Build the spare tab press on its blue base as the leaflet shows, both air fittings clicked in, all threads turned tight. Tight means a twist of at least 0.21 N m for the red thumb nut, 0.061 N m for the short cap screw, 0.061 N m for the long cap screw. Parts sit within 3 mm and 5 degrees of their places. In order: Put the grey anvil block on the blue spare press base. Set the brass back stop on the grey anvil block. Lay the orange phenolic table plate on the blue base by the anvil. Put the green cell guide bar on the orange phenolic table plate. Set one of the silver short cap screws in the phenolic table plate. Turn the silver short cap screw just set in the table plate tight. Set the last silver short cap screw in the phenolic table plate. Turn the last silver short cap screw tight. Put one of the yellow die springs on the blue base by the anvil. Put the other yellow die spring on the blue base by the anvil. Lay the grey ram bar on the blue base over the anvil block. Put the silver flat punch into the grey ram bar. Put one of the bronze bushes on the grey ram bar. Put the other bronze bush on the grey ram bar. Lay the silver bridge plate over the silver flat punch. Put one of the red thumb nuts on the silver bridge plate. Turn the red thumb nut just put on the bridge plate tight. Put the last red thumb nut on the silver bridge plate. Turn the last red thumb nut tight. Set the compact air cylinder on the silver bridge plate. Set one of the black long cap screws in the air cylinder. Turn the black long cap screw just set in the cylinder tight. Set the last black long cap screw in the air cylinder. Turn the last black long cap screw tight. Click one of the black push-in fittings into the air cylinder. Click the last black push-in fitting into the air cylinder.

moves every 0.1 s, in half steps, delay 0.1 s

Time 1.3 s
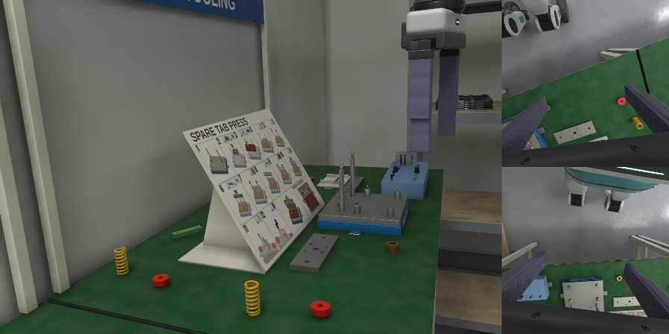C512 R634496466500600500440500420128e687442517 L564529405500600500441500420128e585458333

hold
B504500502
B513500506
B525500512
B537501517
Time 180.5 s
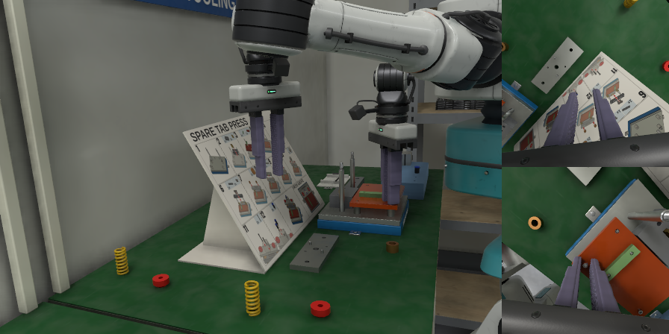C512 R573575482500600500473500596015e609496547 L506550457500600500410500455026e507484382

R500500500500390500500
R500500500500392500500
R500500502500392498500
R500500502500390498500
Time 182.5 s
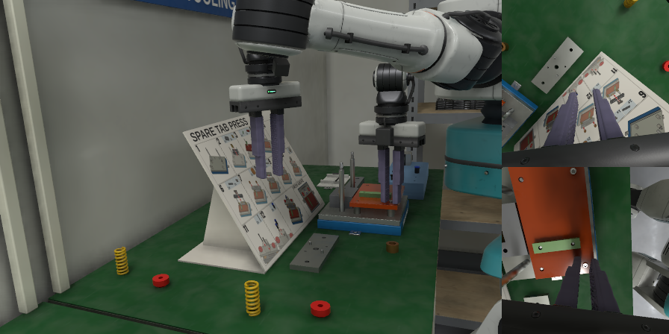C512 R573575483500600500577499436015e610495547 L506550457500600500410500455026e507484382

hold
hold
R500502500
hold
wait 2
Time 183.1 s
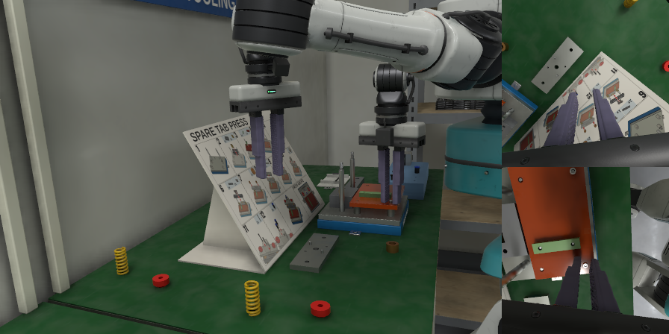C512 R573575483500600500577500436015e610495547 L506550457500600500410500455026e507484382

R500500500500500500485
hold
hold
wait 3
R500500500500516500500
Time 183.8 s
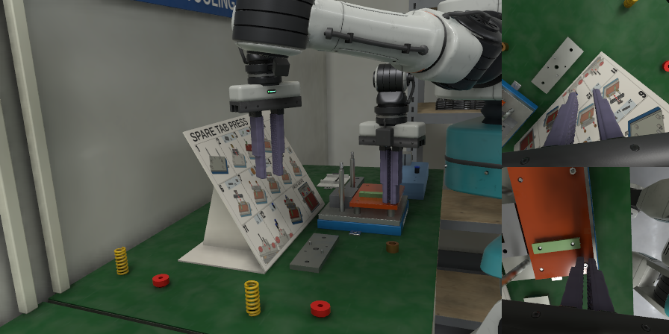C512 R573575483500600500577500436006e610495547 L506550457500600500410500455026e507484382

R500500500500558500500
R500500500502594500500
R500500500502608500500
R500500500500608500500
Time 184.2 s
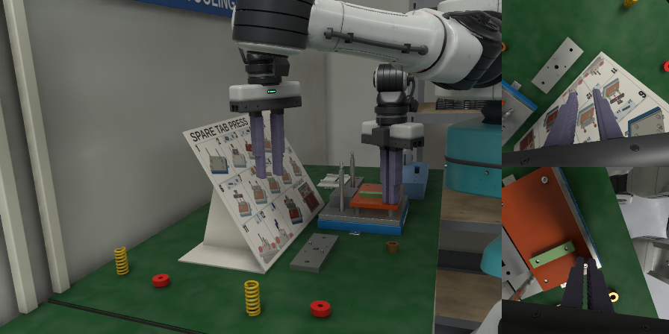C512 R573575483500600500546500411006e609495547 L506550457500600500410500455026e507484382

R500500500500608500500
R500500500500608500500e500496500
R500500500500610500500
R500500500500610500500
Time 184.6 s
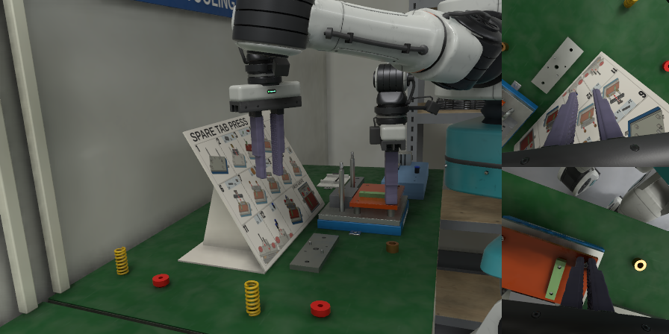C512 R573575483500600500467500406006e609495547 L506550457500600500410500455026e507484382

R500498500500608500500
R500498500500608500500
R500498500500610500500
R500498500500610500500
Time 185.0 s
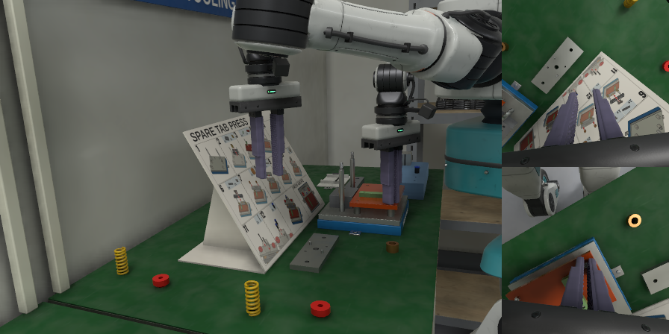C512 R573575482500600500408500461006e609495547 L506550457500600500410500455026e507484382

R500498500500608500500
R500498500500608500500
R500498500500608500500e500494500
R500498500500608500500
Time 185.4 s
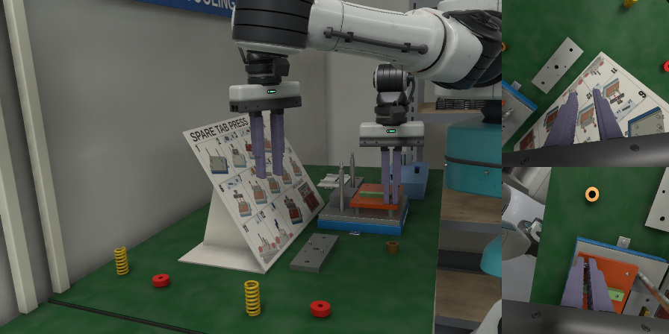C512 R573575482500600500409500541006e610496547 L506550457500600500410500455026e507484382

R500498500500608500500
R500498500500610500500
R500498500500610500500
R500498500500610500500
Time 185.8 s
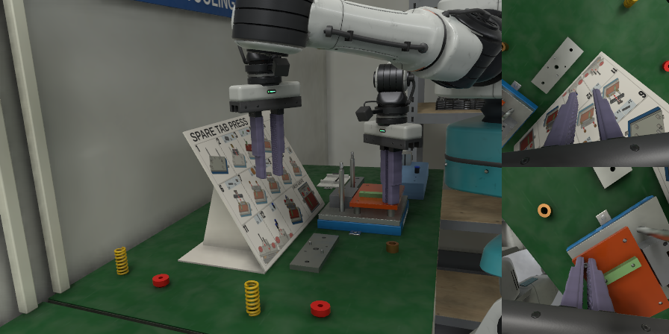C512 R573575482500600500468500595006e610496547 L506550457500600500410500455026e507484382

R500498500500610500500
R500498500500610500500
R500498500500610500500
R500498500500610500500e498498500
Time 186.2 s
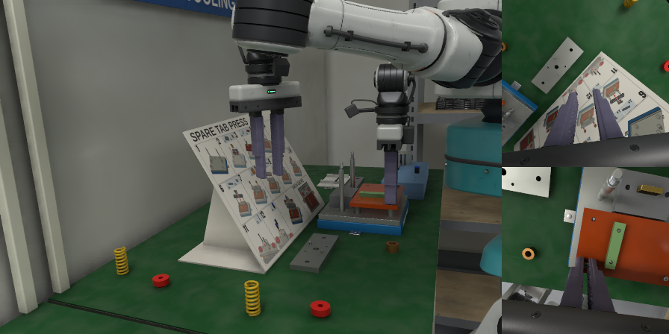C512 R573575483500600500548500588007e610497547 L506550457500600500410500455026e507484382

R500500500500608500500
R500500500500592500500
R500500500500550500500
R500500500500516500500
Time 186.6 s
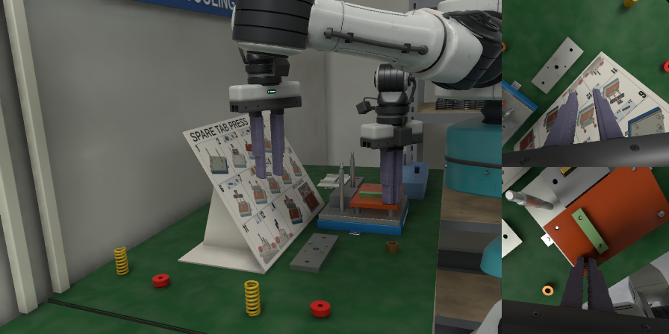C512 R573575483499600500595501530007e610497547 L506550457500600500410500455026e507484382

hold
hold
R500500500500500500511
hold
hold
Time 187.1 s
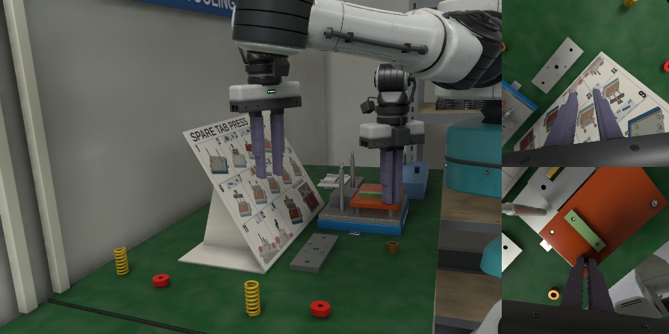C512 R573575483499600500597501523007e610497547 L506550457500600500410500455026e507484382

hold
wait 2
R500496500
R500486500
R500478500
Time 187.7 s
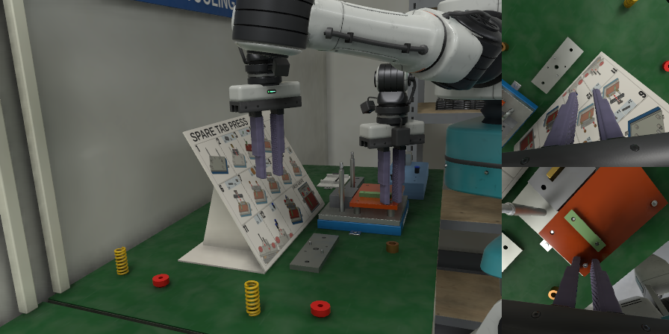C512 R573575483499600500597501523018e610497547 L506550457500600500410500455026e507484382

R500476500
R500480500
R500490500
hold
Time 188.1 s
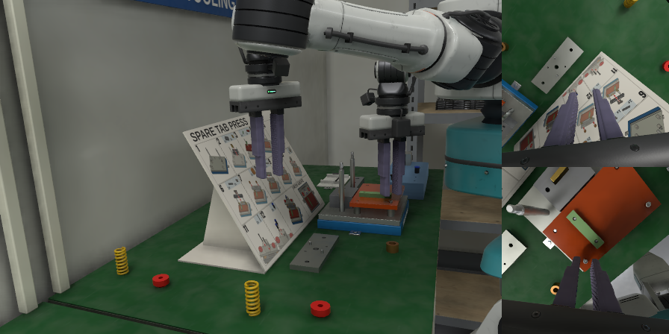C512 R573570483499600500597501523018e610495548 L506550457500600500410500455026e507484382

hold
R507494509500496500500 L496506484500500500513
R517486522500488500500 L494516464
R532480547500476500500 L488528437
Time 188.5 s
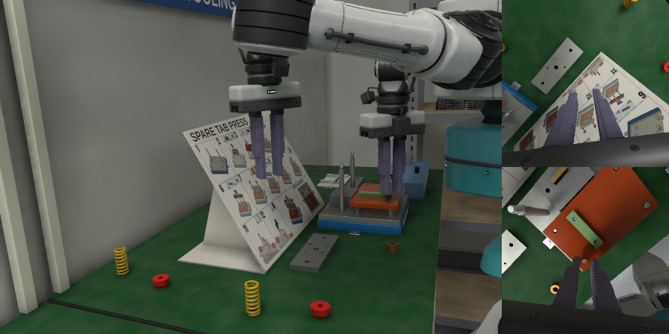C512 R574570483499600500597501524018e611494548 L506551456500600500410500455026e507485381

R549476571500464498500 L481538412
R561476589500454498500 L480542398
R566478597500450500500 L479546394
R568478599500450500500 L479548392
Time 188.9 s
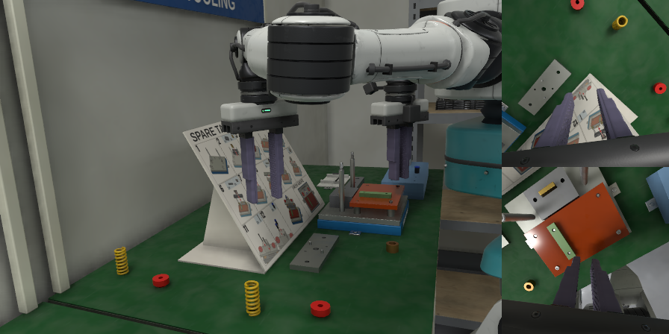C512 R583565498499600500588501548018e625492560 L502558439501600501410501455039e517499365

R568478599502450498500 L479546392498502502500
R566478601502448498500 L477544394
R566478601502448498500 L478542402e573516457
R568478601502450498500 L485530425e553504471
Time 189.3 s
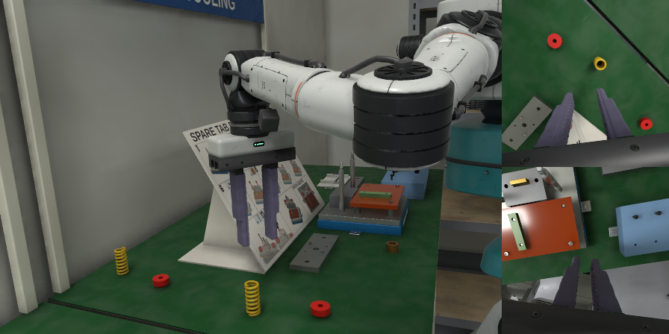C512 R598560519499600500563501578018e653491571 L498568415500600501410501456039e536513351

R568478601502450498500 L490518451
R568478601502448498500 L493508479
R566478601502448498500 L497504494498500500500
R566480597502450498500e597502472
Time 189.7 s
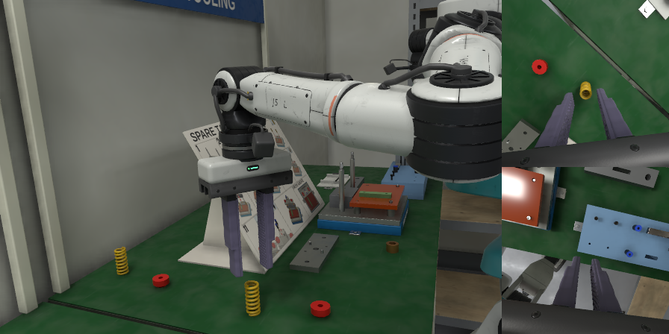C512 R613555541499600500529500596018e682491570 L496573404500600501410500456039e544514346

R561480589502456498500e575496471 L500500500
R544484567502466498500
R527490543500478498500
R513496523500488500500
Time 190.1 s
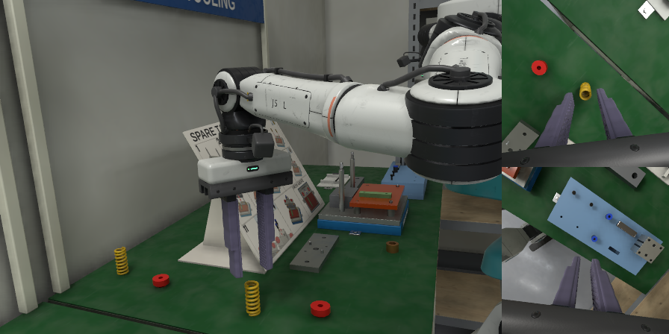C512 R625551560500600500497500600018e700492565 L496573404500600500410500456039e544514346

R505500507502496500500
R500500500
hold
hold
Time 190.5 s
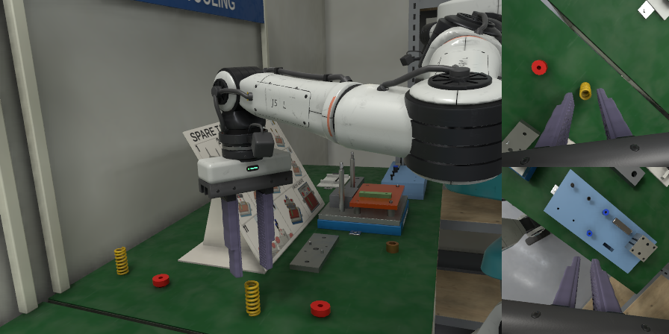C512 R627550562500600500492500600018e701492564 L496573404500600500410500456039e544514346

hold
L498512502
L498524504
L498534502
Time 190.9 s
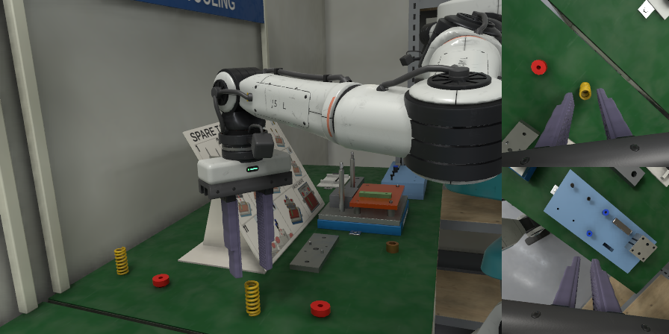C512 R627550562500600501492499600018e701492564 L495574404500600500410500456039e544514346

L498538502
L500534502
L500524502
L500510500
